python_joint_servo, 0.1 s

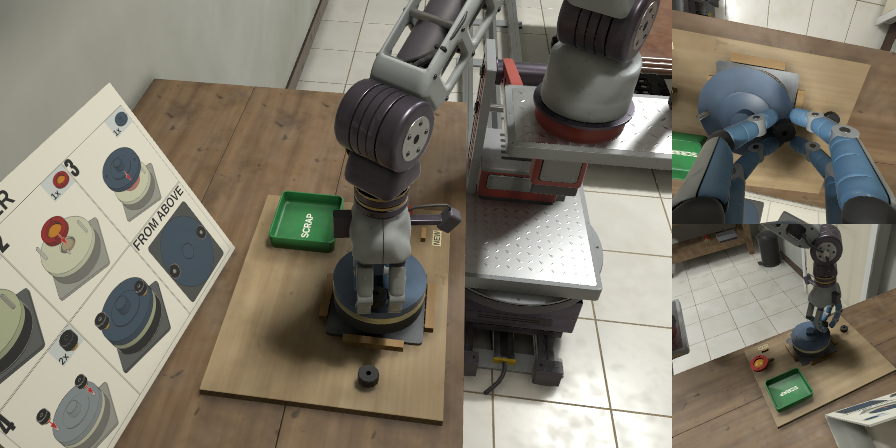R joints 31 39 88 0 54 -42, 834 -319 90, -1 1 -100, 98 18 -1, 13, tips 19 -14 146, 18 14 147, -18 15 147, -18 -14 146. Torso joints 351. Base. Camera 1399 -283 720, -73 -11 -67, -15 99 0
arm.servo_j([0.540, 0.681, 1.535, 0.002, 0.934, -0.728])
arm.gripper.move(0.013)
arm.move_thumb(0.019, -0.014, 0.146)
arm.move_index(0.018, 0.014, 0.147)
arm.move_middle(-0.018, 0.015, 0.147)
arm.move_ring(-0.018, -0.014, 0.146)
torso.move(0.351)
base.move(0.000, 0.000, 0.000)

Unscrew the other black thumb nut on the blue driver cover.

arm.servo_j([0.542, 0.681, 1.536, 0.008, 0.931, -0.183])
arm.move_middle(-0.018, 0.014, 0.147)
arm.move_ring(-0.018, -0.015, 0.146)
